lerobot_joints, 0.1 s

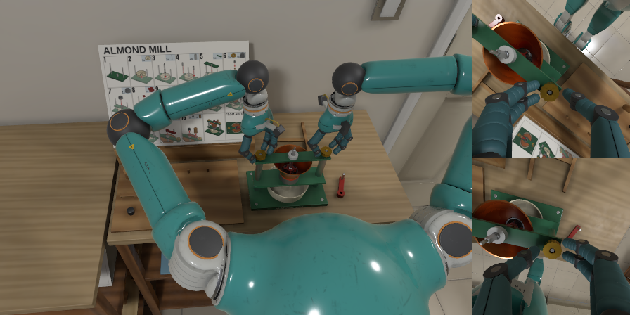R joints 153 66 -102 119 122 -78 149, 404 -109 181, 0 -1 -100, 29 -96 1, 35, tips 0 -27 145, 12 26 146, -12 25 147. L joints 116 58 -55 113 -68 99 -147, 405 72 181, -10 -12 -99, -60 80 -4, 35, tips 0 27 146, 12 -26 147, -12 -25 146. Torso joints 369. Base. Camera -191 207 890, 63 -8 -77, -9 -100 2
{"right_j1.pos": 153.1, "right_j2.pos": 66.4, "right_j3.pos": -102.0, "right_j4.pos": 119.2, "right_j5.pos": 121.6, "right_j6.pos": -78.5, "right_j7.pos": 149.1, "right_grip.pos": 28, "right_thumb_x.pos": 0.0, "right_thumb_y.pos": -26.7, "right_thumb_z.pos": 145.4, "right_index_x.pos": 11.5, "right_index_y.pos": 25.7, "right_index_z.pos": 146.2, "right_middle_x.pos": -11.5, "right_middle_y.pos": 25.2, "right_middle_z.pos": 146.5, "left_j1.pos": 115.7, "left_j2.pos": 58.2, "left_j3.pos": -55.4, "left_j4.pos": 113.5, "left_j5.pos": -67.7, "left_j6.pos": 99.3, "left_j7.pos": -147.0, "left_grip.pos": 28, "left_thumb_x.pos": 0.0, "left_thumb_y.pos": 26.9, "left_thumb_z.pos": 145.9, "left_index_x.pos": 11.5, "left_index_y.pos": -25.9, "left_index_z.pos": 146.9, "left_middle_x.pos": -11.5, "left_middle_y.pos": -25.5, "left_middle_z.pos": 146.5, "t1.pos": 368.9, "forward.pos": 0.0, "left.pos": 0.0, "turn_left.pos": 0.0}

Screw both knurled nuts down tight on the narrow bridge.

{"right_j1.pos": 152.2, "right_j2.pos": 66.6, "right_j3.pos": -101.1, "right_j4.pos": 119.6, "right_j5.pos": 121.2, "right_j6.pos": -78.7, "right_j7.pos": 144.2, "right_grip.pos": 28, "right_thumb_x.pos": 0.0, "right_thumb_y.pos": -27.1, "right_thumb_z.pos": 144.9, "right_index_x.pos": 11.5, "right_index_y.pos": 26.0, "right_index_z.pos": 146.1, "right_middle_x.pos": -11.5, "right_middle_y.pos": 24.5, "right_middle_z.pos": 146.5, "left_j1.pos": 116.6, "left_j2.pos": 59.3, "left_j3.pos": -57.0, "left_j4.pos": 114.3, "left_j5.pos": -67.6, "left_j6.pos": 97.3, "left_j7.pos": -141.9, "left_grip.pos": 28, "left_thumb_x.pos": 0.0, "left_thumb_y.pos": 27.1, "left_thumb_z.pos": 145.8, "left_index_x.pos": 11.5, "left_index_y.pos": -25.5, "left_index_z.pos": 146.8, "left_middle_x.pos": -11.5, "left_middle_y.pos": -26.4, "left_middle_z.pos": 146.4, "t1.pos": 370.1, "forward.pos": 0.1, "left.pos": 0.0, "turn_left.pos": 0.0}
